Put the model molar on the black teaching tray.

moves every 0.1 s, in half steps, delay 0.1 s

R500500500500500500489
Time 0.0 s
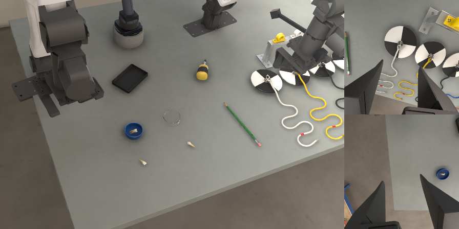C550 R457695413500600502583499556075 L608706472498600501583500556075

R508502501500490500500
R520508503500474500480
R535514504500462500500
R548522505500456500490
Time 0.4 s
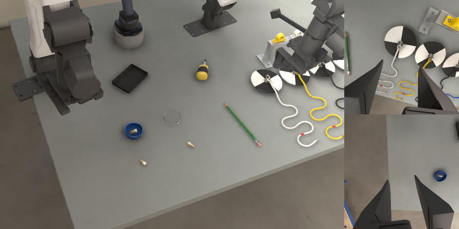C550 R460695413500600501577499564053 L608706472498600501583500556075

R558524505500454500500
R561524505500454500489
R560524504500454500500
R560524501500454500489
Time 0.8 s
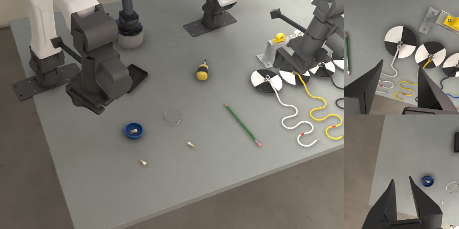C550 R471700414500600501556499583032 L608706472498600501583500556075

R564524500498454501500
R566524502498454501500
R565524505499454498500
R564524503499454498500
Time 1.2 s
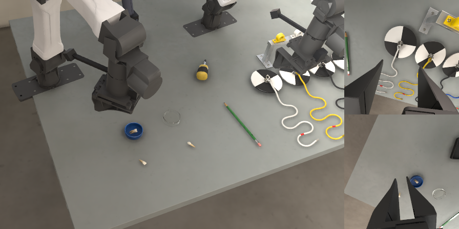C550 R482704415499600501529499596021 L608706472498600501583500556075

R562526504499454498500
R562528504500454500500
R558532505498454501500
R555536504498454501500
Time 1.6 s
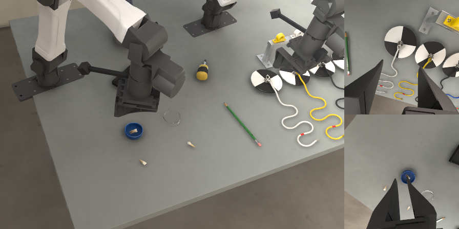C550 R493709416500600501501499600021 L608706472498600501583500556075

R547540503500454500500
R537542500499452498500
R523538498499458498500
R510534500500464500500
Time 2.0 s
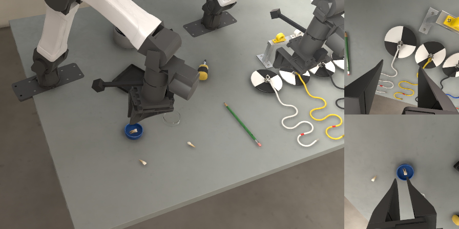C550 R502716416500600500471500596021 L608706472498600501583500556075

R503524500501474502500
hold
hold
R501506502
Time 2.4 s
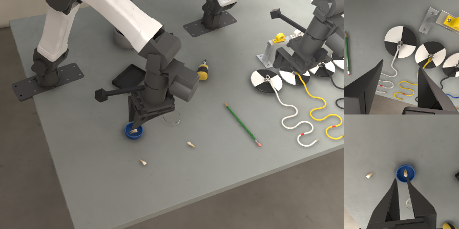C550 R502719416500600500458500591021 L608706472498600501583500556075

hold
R502514506500500500500
R505526511499504496500
R507540517501506494500
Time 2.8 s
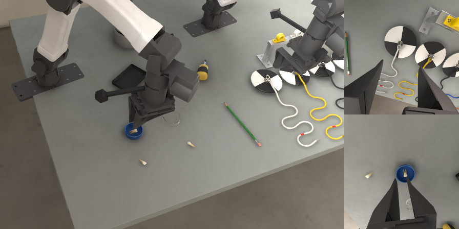C550 R503721417501600500458500591021 L608706472498600501583500556075

R507542517503508493500
R507538513501506494500
R505536506
R501532504502502499500
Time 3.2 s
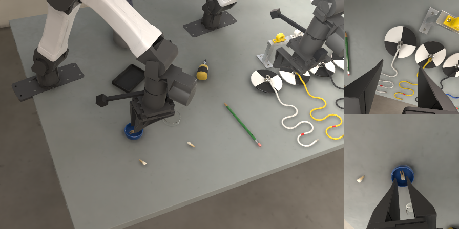C550 R504728419505600500462502593021 L608706472498600501583500556075

R500524503
R500516503
hold
hold
R502510503500500500479
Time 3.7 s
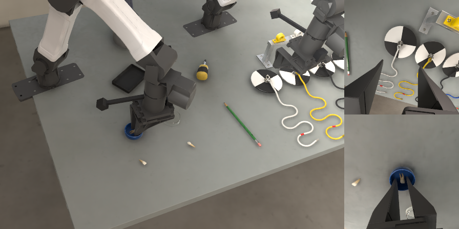C550 R504731419505600500463502593021 L608706472498600501583500556075

hold
hold
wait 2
R498494504
R499478508
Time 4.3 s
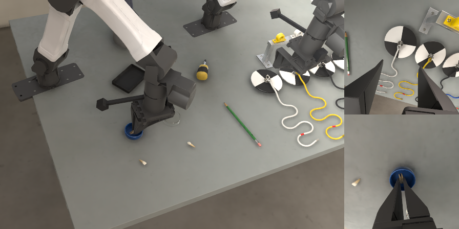C550 R504731419505600500463502593008 L608706472498600501583500556075

R498458524
R500444544
R499446573
R495456595500500497500
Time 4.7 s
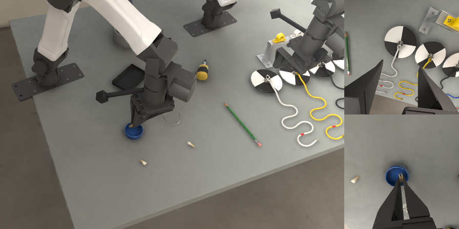C550 R503725423504600501463501593008 L608706472498600501583500556075

R488472613
R481484617
R478496620
R477504615
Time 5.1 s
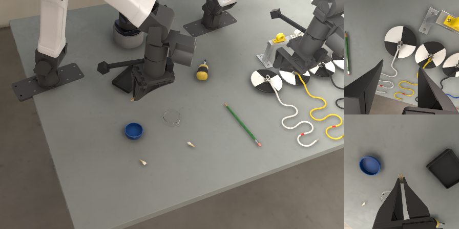C550 R502719446506600501462501593008 L608706472498600501583500556075

R478510602
R484516586
R490522564
R493524542
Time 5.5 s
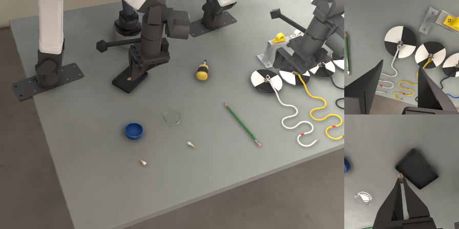C550 R499721463505600501463501593008 L608706472498600501583500556075

R495520524
hold
hold
hold
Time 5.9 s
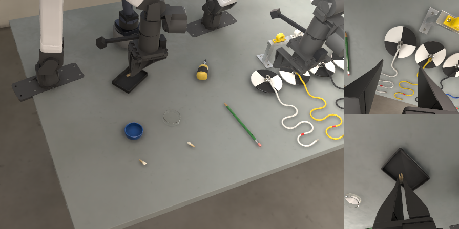C550 R498724469505600502463501593008 L608706472498600501583500556075

R499516508
R497528517
R496532518
R497530512
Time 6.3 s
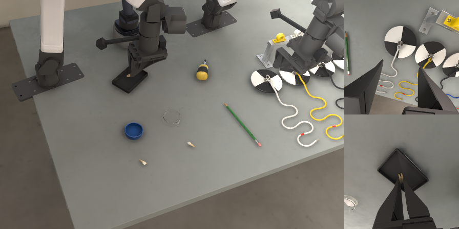C550 R498728471505600501462501593008 L608706472498600501583500556075

R497522507
R500518503
hold
hold
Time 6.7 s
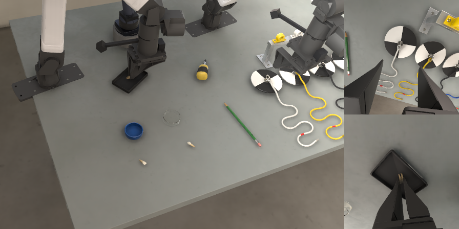C550 R498730472505600502463500593008 L608706472498600501583500556075

R499506498498500501512
hold
hold
R500508500
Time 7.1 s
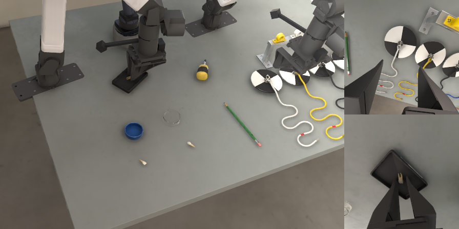C550 R498730472505600502463500593020 L608706472498600501583500556075

R500504500
R499490498
R496470498498500501540
R493442497499500498540
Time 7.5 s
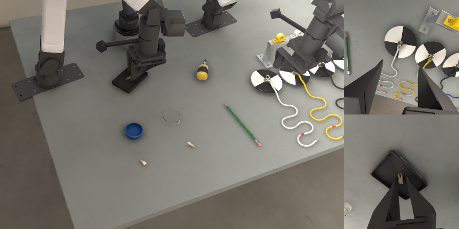C550 R497730472504600501462500593020 L608706472498600501583500556075

R491420494498500497540
R480410490499500496526
R469414485
R465432486500500500500
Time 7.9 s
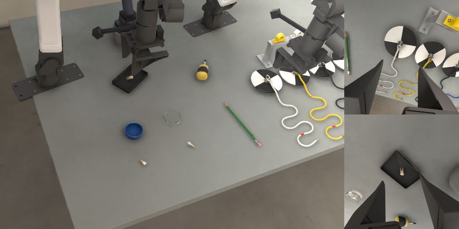C550 R494716471505600501463501593075 L608706472498600501583500556075

R469450488
R480470492
hold
hold
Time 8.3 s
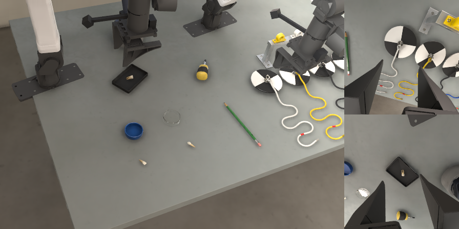C550 R489708469504600501463501593075 L608706472498600501583500556075

hold
hold
hold
R500496497
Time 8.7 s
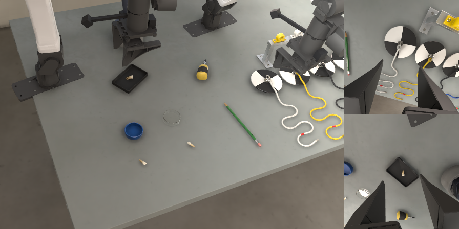C550 R489708469504600501463501593075 L608706472498600501583500556075

hold
hold
hold
hold
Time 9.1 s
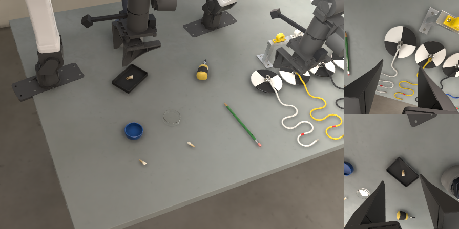C550 R489708469504600501463501593075 L608706472498600501583500556075

done
